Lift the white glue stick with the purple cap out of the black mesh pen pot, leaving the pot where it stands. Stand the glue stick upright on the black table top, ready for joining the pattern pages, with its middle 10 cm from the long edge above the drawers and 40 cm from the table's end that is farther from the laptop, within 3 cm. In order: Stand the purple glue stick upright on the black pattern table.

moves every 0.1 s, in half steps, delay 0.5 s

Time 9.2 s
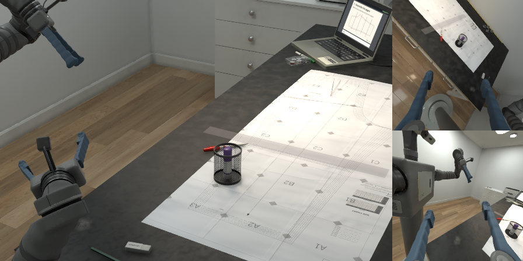C527 R421656534473509596590466529124e392720473 L415647643563575479508468406124e357646723

hold
L514506499502500501500
L537514494504502502500
L569524489505504503500
L600534482509504505500
L619540479511504506500
L629544478511504506481
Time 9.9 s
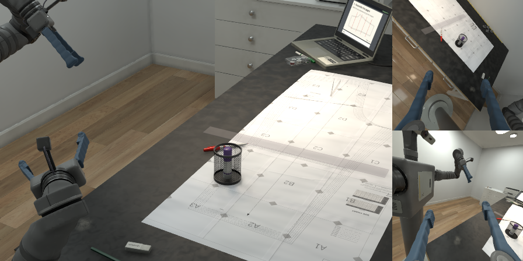C527 R421656534473509596590466529124e392720473 L416647643563575479508468406124e357646723

L633546479512506504500
L633548479512506504478
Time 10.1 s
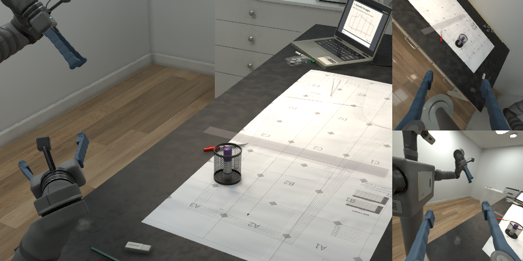C527 R421656534473509596590466529124e392720473 L420649642562576480507469405124e360646721

L633548479512506504500
L633548479512506504479
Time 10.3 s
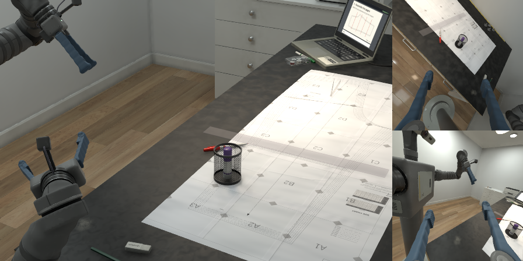C527 R421656534473509596590466529124e392720473 L429652641560578481506472404124e366647719

L633548479512506504500
L633548479512504504478
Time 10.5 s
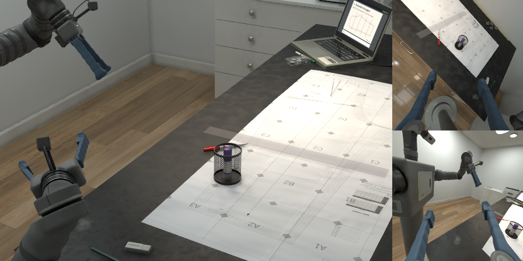C527 R421656534473509596590466529124e392720473 L440655639558579482506474403105e372647715

L631548479512504504500
L631550479512504504478e570508422
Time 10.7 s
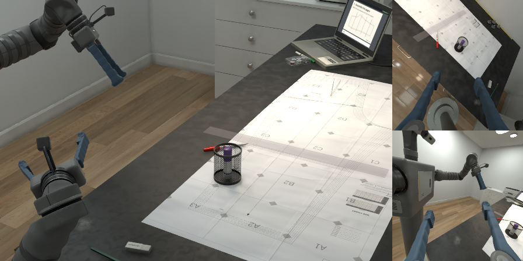C527 R421656534473509596590466529124e392720473 L450659637556581484504478403086e378647711

L631550479512506504500e568510414
L631552479512506504500
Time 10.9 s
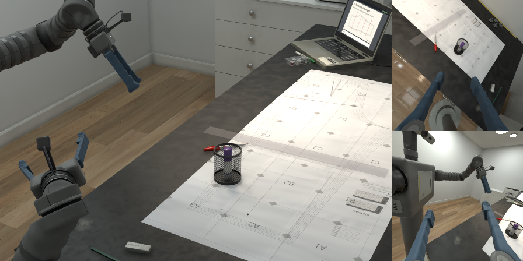C527 R421656534473509596590466529124e392720473 L461663636555582485503481402068e383648706

L631554479512506504500
L629556478512506504500
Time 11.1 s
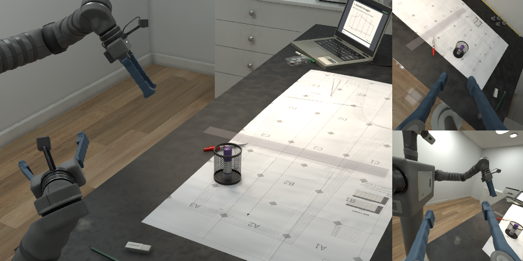C527 R421656534473509596590466529124e392720473 L472667634553584487502484401049e389648701

L627560478512506504500
L626564480512506504500
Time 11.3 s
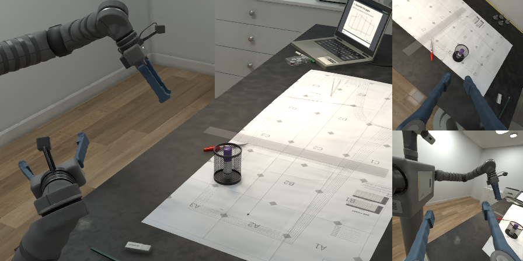C527 R421656534473509596590466529124e392720473 L482671633551585489501487401031e395648694

L616568482512504504500
L604574482511504501500
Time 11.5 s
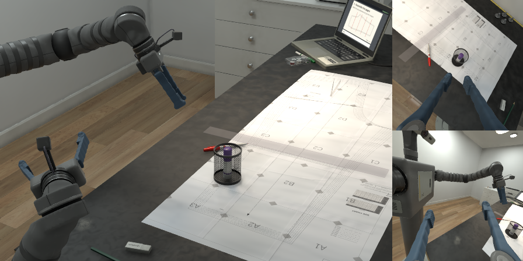C527 R421656534473509596590466529124e392720473 L493675631550586491499490400031e400648686

L577570486509502500500
L545562492
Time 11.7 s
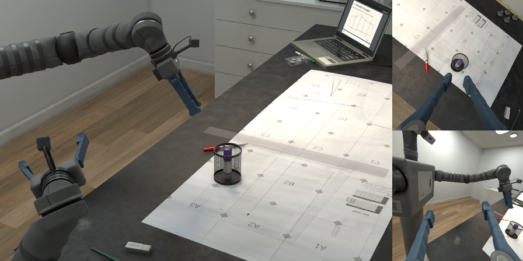C527 R421656534473509596590466529124e392720473 L503680629548588493497493400031e405648677

L522544498
L507526499501500498500
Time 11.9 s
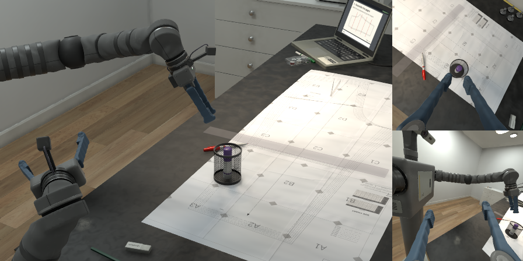C527 R421656534473509596590466529124e392720473 L513685628546589495496496400031e410648666

hold
hold
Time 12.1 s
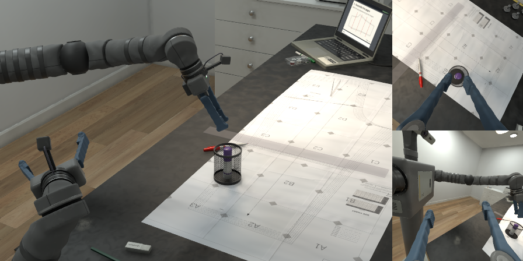C527 R421656534473509596590466529124e392720473 L520691627545589496495499400031e413648654

hold
L500502500
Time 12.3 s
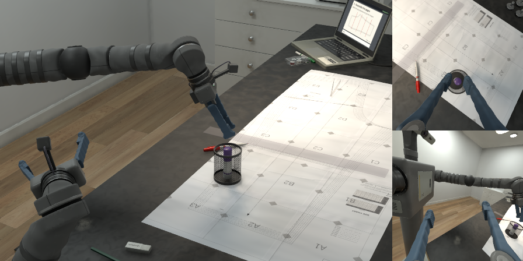C527 R421656534473509596590466529124e392720473 L522695626545589497495500400031e413649650

L496514495
L491530491
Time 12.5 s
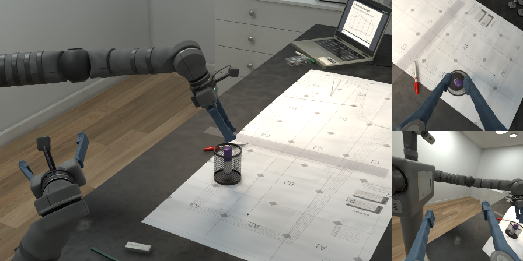C527 R421656534473509596590466529124e392720473 L523697626545589497494500400031e413650649

L491546491
L495554493
L497550496
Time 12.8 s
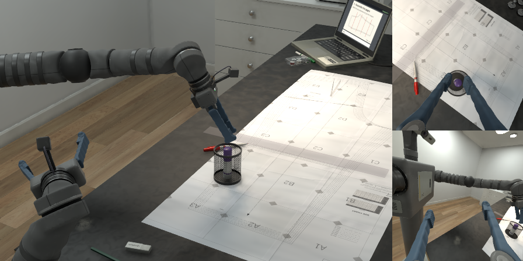C527 R421656534473509596590466529124e392720473 L523697626545589497494500400031e413650650

L499540497
L500528500
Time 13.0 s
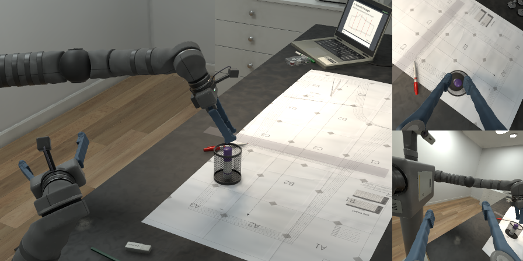C527 R421656534473509596590466529124e392720473 L522698626545589497494500400031e413652651

L500516500
hold
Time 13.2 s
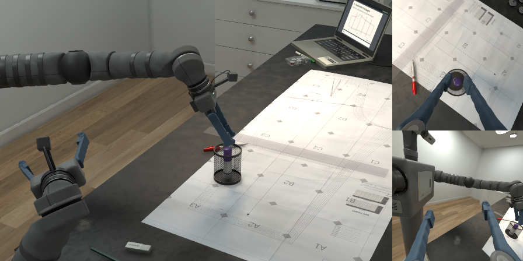C527 R421656534473509596590466529124e392720473 L522701625545589497494500400031e413654652

hold
hold
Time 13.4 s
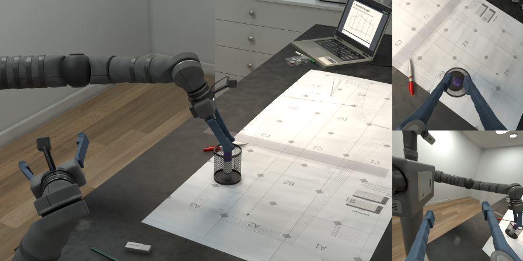C527 R421656534473509596590466529124e392720473 L521706625545589497494500400031e413656652

L500500500500500500487
hold
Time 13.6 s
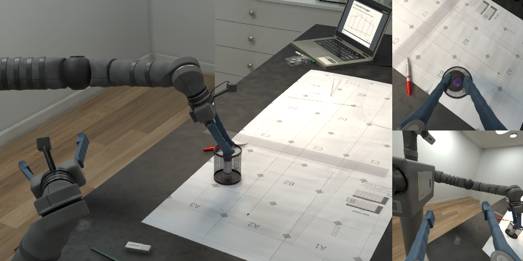C527 R421656534473509596590466529124e392720473 L522708625546589497494500400031e413657652

hold
hold
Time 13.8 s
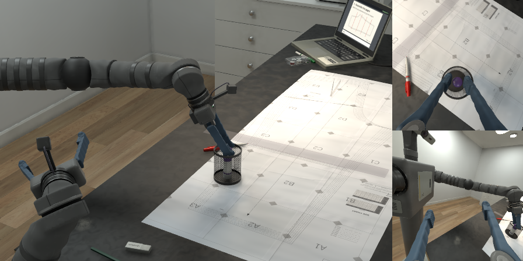C527 R421656534473509596590466529124e392720473 L521708625545589497494500400031e413658652

hold
hold
L500498500
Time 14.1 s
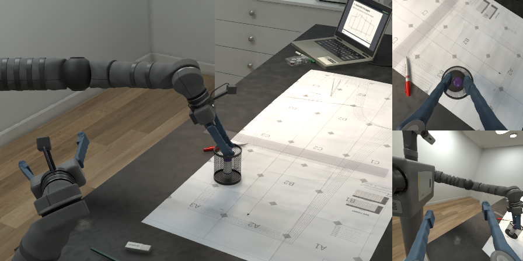C527 R421656534473509596590466529124e392720473 L521708625545589497494500400031e413658652

L500482500
L500462500
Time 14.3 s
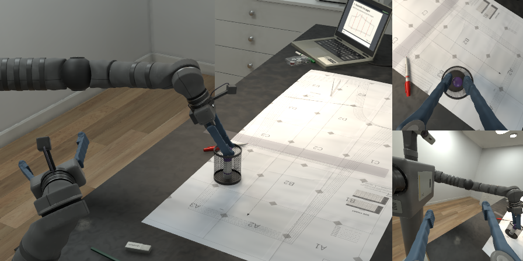C527 R421656534473509596590466529124e392720473 L521708625545589497494500400024e413658652

L500426500
L500396500
L498378499
L494376499
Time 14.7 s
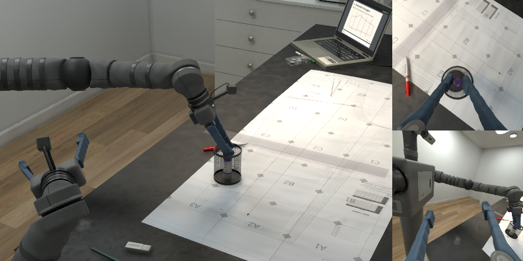C527 R421656534473509596590466529124e392720473 L521708625545589497494500400024e413657652

L489398499
L485424499
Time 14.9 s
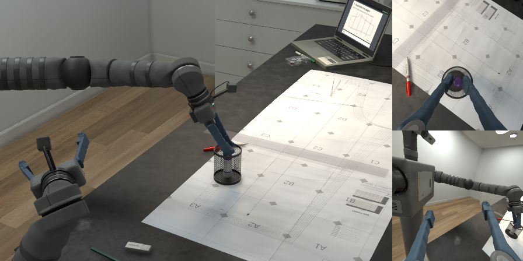C527 R421656534473509596590466529124e392720473 L521705625545589497494500400024e413655652

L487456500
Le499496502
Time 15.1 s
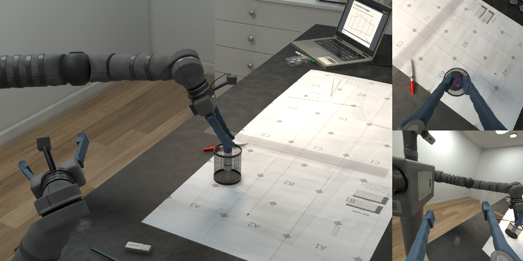C527 R421656534473509596590466529124e392720473 L522696625546589497494500400024e413649651

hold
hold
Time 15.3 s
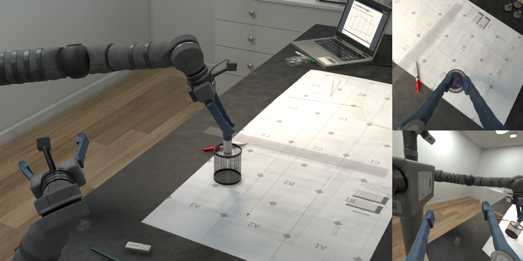C527 R421656534473509596590466529124e392720473 L521686625546589497494500400023e413643650

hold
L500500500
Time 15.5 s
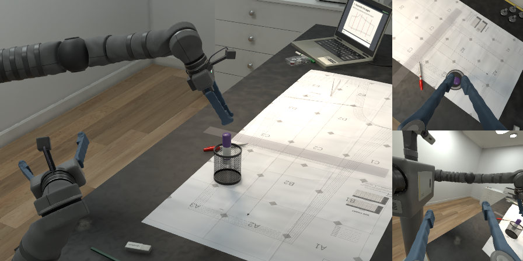C527 R421656534473509596590466529124e392720473 L520681624546589497494500400018e412641651

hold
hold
